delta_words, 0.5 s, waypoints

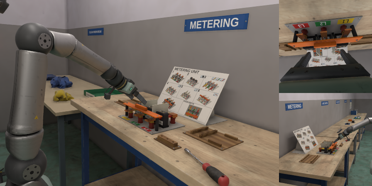R 1 254 1053, 61 65 45, -59 -1 81, 101. Base. Camera 385, 1 21 98, 100 -4 0

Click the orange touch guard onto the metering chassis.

R left 45 up 63 near 33 tipaway 0 open 9
